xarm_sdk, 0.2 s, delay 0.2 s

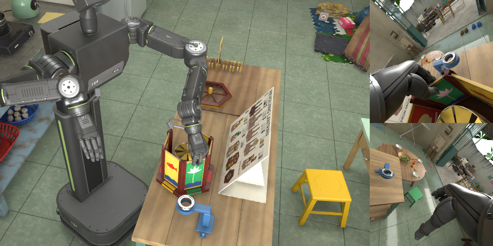R 432 -340 1199, 0 0 -100, 94 -34 0, 81, tips 13 -10 103, 18 89 104, 3 90 105, -11 90 102, -24 88 86. L 625 -40 1013, 7 -4 -100, -87 49 -8, 1, tips 13 -31 104, 21 -43 106, 5 -45 106, -8 -36 47, -19 -36 42. Base. Camera 1157 -877 2102, -43 61 -67, 79 62 6
right.set_servo_cartesian([432.2, -340.2, 1199.1, -179.7, -0.1, 70.2])
right.set_gripper_position(850)
right.move_thumb(12.6, -10.4, 103.3)
right.move_index(17.7, 89.0, 104.3)
right.move_middle(3.3, 89.6, 105.3)
right.move_ring(-10.5, 89.9, 102.2)
right.move_little(-23.7, 87.9, 85.8)
left.set_servo_cartesian([624.5, -40.5, 1013.3, -175.2, 0.2, -119.2])
left.set_gripper_position(9)
left.move_thumb(12.9, -30.5, 104.1)
left.move_index(20.7, -43.2, 105.7)
left.move_middle(4.9, -44.7, 105.6)
left.move_ring(-8.2, -36.1, 46.6)
left.move_little(-18.6, -35.6, 42.4)
base.move(0.0, 0.0, 0.0)

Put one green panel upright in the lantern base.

right.set_servo_cartesian([432.2, -340.2, 1199.0, -179.7, -0.1, 70.2])
right.move_thumb(12.5, -10.3, 103.3)
left.set_servo_cartesian([624.1, -40.4, 1027.6, -175.2, 0.2, -119.2])
left.set_gripper_position(54)
left.move_thumb(12.5, -28.0, 104.2)
left.move_index(21.0, -46.9, 106.1)
left.move_middle(4.9, -47.1, 105.8)
left.move_ring(-8.3, -36.3, 46.4)
left.move_little(-18.4, -35.6, 42.4)
